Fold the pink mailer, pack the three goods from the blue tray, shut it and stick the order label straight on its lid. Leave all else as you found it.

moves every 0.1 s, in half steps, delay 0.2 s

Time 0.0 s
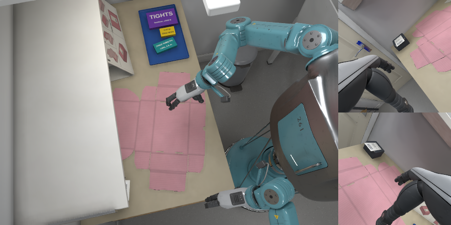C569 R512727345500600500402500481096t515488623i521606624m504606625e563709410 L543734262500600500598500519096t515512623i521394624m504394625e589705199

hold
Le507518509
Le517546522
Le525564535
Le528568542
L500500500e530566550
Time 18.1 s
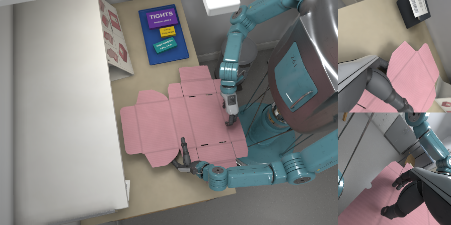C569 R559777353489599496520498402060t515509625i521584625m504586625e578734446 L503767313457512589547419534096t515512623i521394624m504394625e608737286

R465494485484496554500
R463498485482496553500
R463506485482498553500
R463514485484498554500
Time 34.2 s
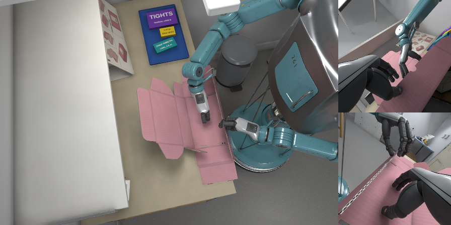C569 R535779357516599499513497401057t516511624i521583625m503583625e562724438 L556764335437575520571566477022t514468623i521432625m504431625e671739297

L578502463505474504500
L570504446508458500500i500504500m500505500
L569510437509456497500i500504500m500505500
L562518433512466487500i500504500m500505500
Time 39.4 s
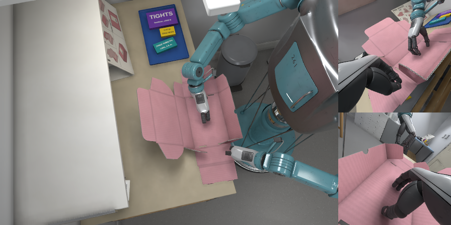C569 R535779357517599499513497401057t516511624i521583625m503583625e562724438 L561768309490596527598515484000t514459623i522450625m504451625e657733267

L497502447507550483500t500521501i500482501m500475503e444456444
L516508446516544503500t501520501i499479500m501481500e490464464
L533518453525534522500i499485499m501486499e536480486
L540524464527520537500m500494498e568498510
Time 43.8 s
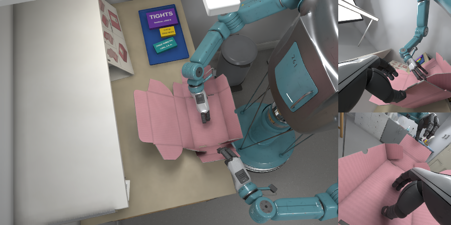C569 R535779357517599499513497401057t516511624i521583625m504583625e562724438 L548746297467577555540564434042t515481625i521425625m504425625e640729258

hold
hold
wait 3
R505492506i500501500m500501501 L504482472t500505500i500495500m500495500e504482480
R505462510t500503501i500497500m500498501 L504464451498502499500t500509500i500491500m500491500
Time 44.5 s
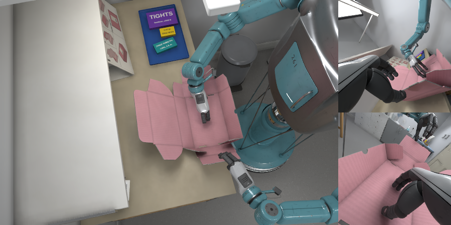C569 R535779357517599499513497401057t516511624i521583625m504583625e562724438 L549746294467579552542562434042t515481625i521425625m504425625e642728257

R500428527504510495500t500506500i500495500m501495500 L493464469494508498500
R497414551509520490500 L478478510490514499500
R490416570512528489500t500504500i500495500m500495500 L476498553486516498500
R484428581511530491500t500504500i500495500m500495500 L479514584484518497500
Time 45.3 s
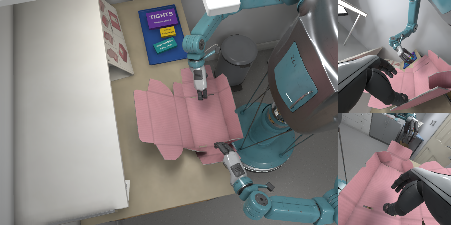C569 R533757376524597503490506401042t515518624i521575625m504576625e561715457 L545743303476586545533551421059t515490625i521416625m504416625e630725254

R456514604498542493500t500504500i500495500m500495500 L484518604469518491500
R448520591493544494500t500504500i500495500m500495500e533480550 L483522599469516491500
R430534546489548495500t500504500i500495500m500495500 L483542585475510493500
R417544498487550494500t500504500i500495500m500495500 L488564569483506493500
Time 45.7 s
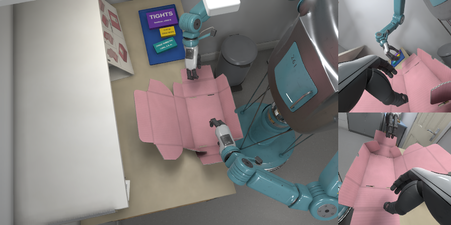C569 R525757398530595497463508407033t516522624i521569625m504570625e569711472 L542747324486595530524532408059t515490625i521416625m504416625e615726261

R415550462486552492500t500504500i500495500m500495500 L491584543485504494500
R419548451483552493500t499504500i500495500m500495500 L494594521483502493500
R422546447481552494500t499504500i500495500m500495500 L497600511480502490500
R426546449479552492500t500505500i500495500m500495500 L498596508480504490500
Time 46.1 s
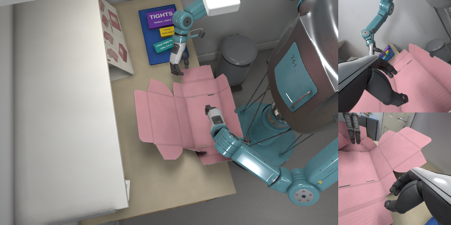C569 R510765401530592477433504426022t516526624i521563625m504564625e569714470 L539759338493599515519516403059t515490625i521416625m504416625e604728271

R428546449478552491500t500505500i500495500m500495500 L497568503485502494500
R433542451479550492500t500505500i500494500m500495500 L500540500
R458526465487532494500t500505500i500494500m500495500 L500524500
Rt500505500i500494500m500495500 L502520501
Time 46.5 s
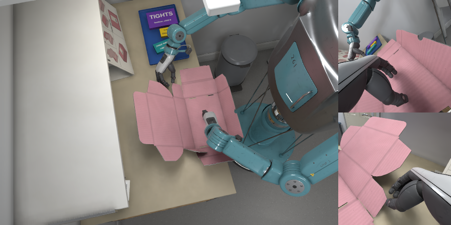C569 R494775390524585454411500455011t515531624i521557626m504558625e566721456 L539778339500600502518502402059t515490625i521416625m504416625e601730278

R497502495499502502500t500505500m500496500 L502522499t499500500
Rt500505500 Lt499499500
Rt500505500
Lt499498500
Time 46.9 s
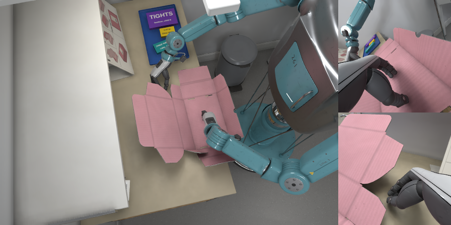C569 R488778386518582446405500468000t515538625i521551626m504552626e565723451 L538780340500600501519501402061t516492624i521416625m504416625e601730279

Rt501512496i499492497m500496498
Rt502519492i499487494m500493496 Lt498497500m500499500
Rt501513495i499491496m500496498 Li500499500
R497502497t501506498i499495498m500499500
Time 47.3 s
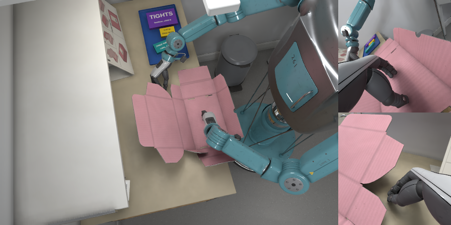C569 R488778386518582446405500468000t515541625i521551626m504550625e565723451 L538780340500600501519501402061t516492624i521416625m504416625e601730279

Rt501500499i499498499m500501500 Lt498496501m499499501
R496500499i500498499
hold
Rt500502499
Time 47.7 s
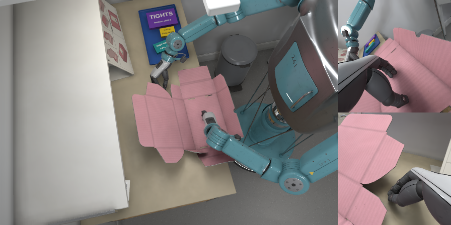C569 R488778385518582446405500468000t514542624i521551626m504549625e565723450 L538780340500600501519501402061t516492624i521416625m504416625e601730279

R498502499 Lt498496500
R502504478500498500500
R509510442500492500500 Lt498495500
R521508450500490500500
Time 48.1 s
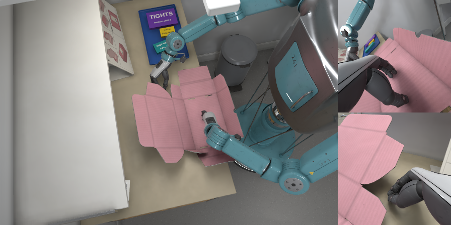C569 R488778385518582446405500468000t515541623i522551625m504550624e565723450 L539780340500600500519501402061t515492625i521415625m504416625e601730279

R536500505502494501500 Lm500498500
R553484547507498506500e538494582
R568464545510496509500
R575452516511496512500 Lt497495500m500499501
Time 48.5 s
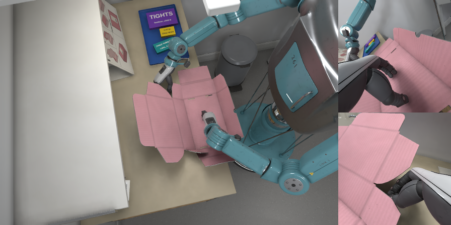C569 R495777383519584449407499463000t514541623i522551625m504550624e568724454 L539780340500600500519500402061t516491624i521415625m504415625e601730279

R572454488511496512500
R560462472511494512500 Li500501500
R543472469511494514500
R525480464510496516500
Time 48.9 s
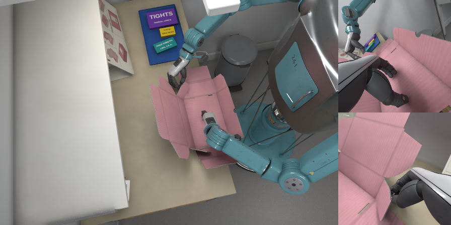C569 R509769384513589455408494461000t514541623i522551625m504550624e575722466 L539780340500600500519501402061t515491624i521415625m504415625e601730279

R518486455508496515500t502514496i498490496m501496499 Lt497494500
R509490450508496515500t504525489i498483492m501492496
R502496451508496515500t505530485i498479489m501490495
R497502455507496512500
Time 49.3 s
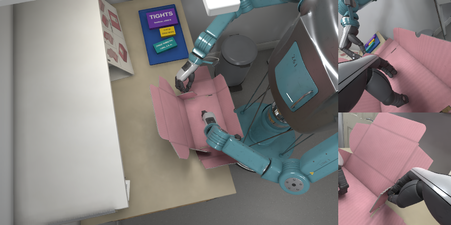C569 R514765376504592462411487457000t514542623i521550625m504549624e577725464 L539780340500600501519501402061t515491624i521416625m504415625e601730279

R493506460505496510500
R491504487501498502500t505527486
R492498527496502493500t504520490i499484492m499494496
R487500557491504483500t502512494i500490495m499497498 Lm500500501
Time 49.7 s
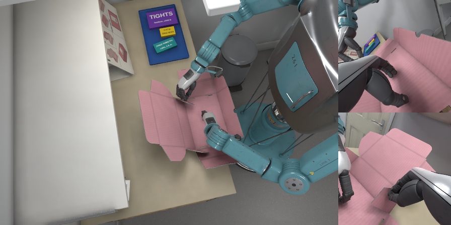C569 R514765368498594466413481454000t514545623i520550625m505549624e576729457 L539780340499600501519501402060t515491624i521416625m504415625e601730279

R479508563488506478500t501504498i501495499m499500500 Lt496494500
R471518556488506478500t501497500i501500500m500502501
R463526547487504480500
R485524552485504495500
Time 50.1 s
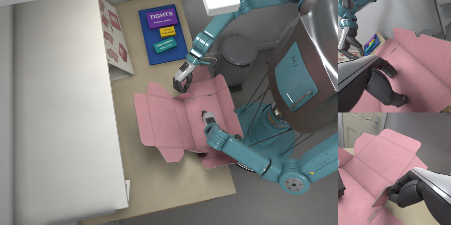C569 R510766379509591459409491459000t514543623i523551626m504549625e575724464 L539780340499600501519501402060t515491624i521416625m504415625e601730279

R532518568482502518500 Lt496493499
R572514582482502532500
R586510584481502536500
R591508573483502535500t501502499m500499500
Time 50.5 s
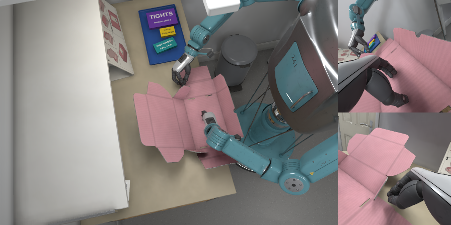C569 R513770390504586450409482461000t513540623i522548625m504550625e580721471 L539780340499600501519501402061t515491624i521416625m504415625e601730279

R599508561487502530500 Lt496492500
R607508547493502525500
R611508533498502520500
R588506520502502515500
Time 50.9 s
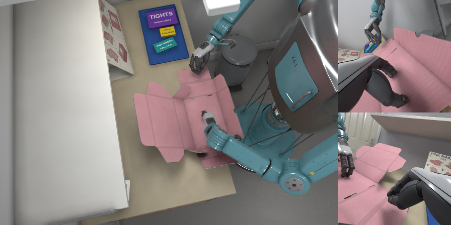C569 R531771405484579441416458466000t513539623i522548625m504550625e603716486 L539780340499600501519501402061t515491624i521416625m504415625e601730279

R545502509
Lm500501500
hold
Lt496492501
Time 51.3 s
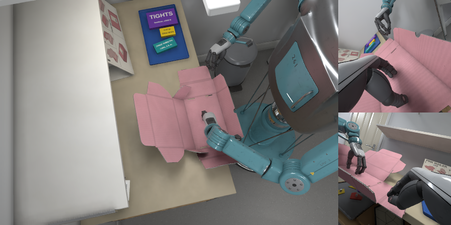C569 R546772409476578442420451467000t513539623i522548625m504550625e622714488 L539780339499600501519501402060t515491624i521416625m504415625e601730279

R506504500
R543508496508502502500 Lt496491500
R582516491516504503500
R592530471523504499500
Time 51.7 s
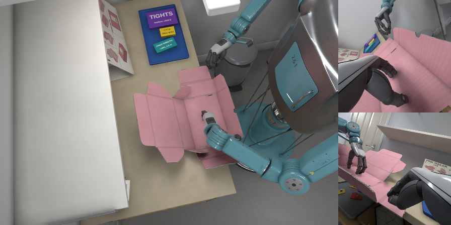C569 R549772408476579443420451466000t513539623i522548625m504550625e626714488 L539780340500600500519500402060t515491625i521416625m504415625e601730279

R581544447526502495500 Lt499496500i500502500
R567554428531500493500 Lt500493500i500504500m500503500
R555550429532500491500 Lt500495500i500503500
R509514471522500490500 Lt500496500m500502500
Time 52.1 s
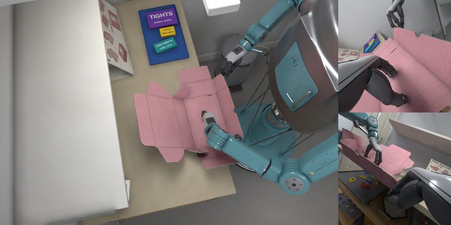C569 R565779401476587457418458461000t513539623i522548625m504550625e645719477 L539780340500600500519500402060t515491625i521417625m504415625e601730279

R458478517507500490500 Lt500497500i499500500m500501500
R421452527502498486500 Li500499500
R410442509501496482500
R415442483502496480500 Lt499497500m500499500
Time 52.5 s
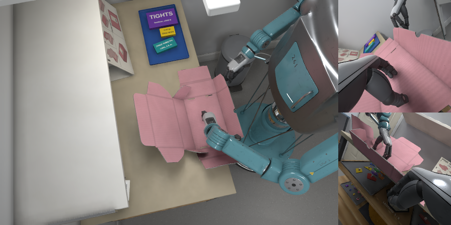C569 R565781398482593469416469456000t513539623i522548625m504549625e652726464 L538780340500600500519500402058t516491624i521419625m504417625e601730279

R427452466502496478500m501500500 Lt499498500i500498500
R444462450504496480500e401550456
R459472440505494483500e413546443
R480482434506496485500e433538438
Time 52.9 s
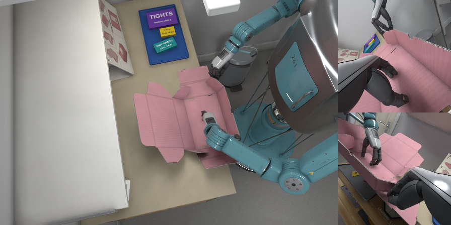C569 R548769393498595470414484453000t513539623i522548625m504549625e626737463 L538780340500600501519501402058t516492624i521419625m504417625e601730279

R495492432506496487500
R508498440505496489500
R515504448505496491500 Li500497500
R523512457505498491500i501503501
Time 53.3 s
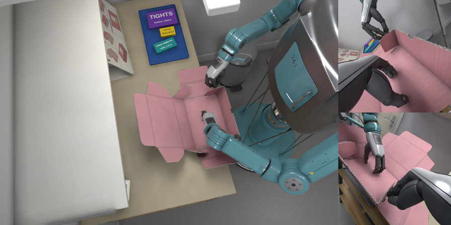C569 R546766381507596474414493450000t513539623i522547624m505549625e616743453 L538780340500600501519501402058t516491624i521419625m504417625e601730279

R526518462505498491500
R524522470505498491500
R520524477505496491500t501507498i500499499m500498499
R517522484504498493500t503517494i499492496m500495497
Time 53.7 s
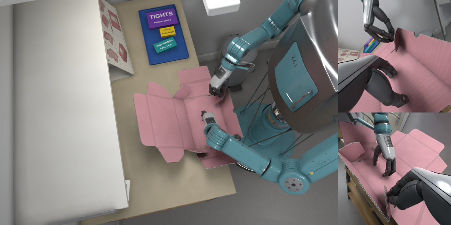C569 R551769372514597478415500448000t513539623i522548625m505549625e614745445 L538780339500600500519500402059t516491624i521418625m504417625e601730279

R511518491504498495500t505528487i498485491m500491494
R494498505499500502500t505529486i497484491m500490494
R473476519495502509500t506527487
R463468539492504512500t507523489i499482491m503490495
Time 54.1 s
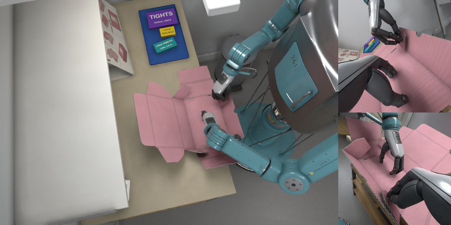C569 R555772370518596481416505447000t512544622i521546624m503549624e614746442 L538780339500600500519501402059t516491624i521418625m504417625e601730279

R463474554492504512500t506516493i500487494m503493497
R475486563492504512500t504508496i501495497m501496498
R486496567492504512500t502501499i502500500m497497498
R502508570492504512500t503497500i503503501m499499499
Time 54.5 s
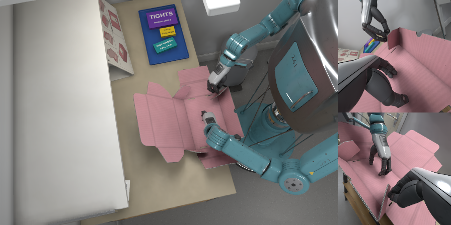C569 R548766378509596475414495449000t511545622i519547624m506551626e614744448 L538780339500600500519500402059t516491624i521418625m504417625e601730279

R512514566495504511500t502496501
R511512541498502508500i500502501
R504506516
hold
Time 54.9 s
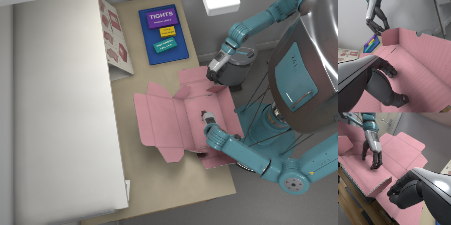C569 R548768392501596471414486452000t513543622i522549625m504551626e623738462 L538780340500600500519500402059t516491624i521418625m504417625e601730279

hold
hold
R484500512505482489500t500498500i501502500m500502500
R471500527510464480500t500488502i501510502m500510501e398474547
R463498541512454474500t500479502i500522501m499520501e385462549
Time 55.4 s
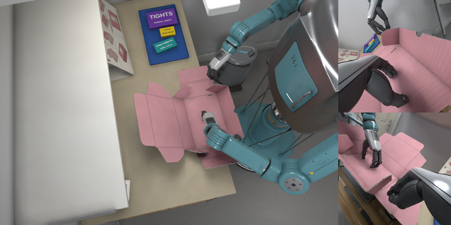C569 R549768393501596471414486450000t513542622i523551626m504551626e621736466 L538780339500600500519501402059t516491624i521418625m504417625e601730279

R468500545507454475500t501478501i500525500m500518500e399460539
R478504554496454484500i500518499m501513499e435460535
R491512560483458493500i499510498m501509499e478468531
R510516551470472510500e532482526
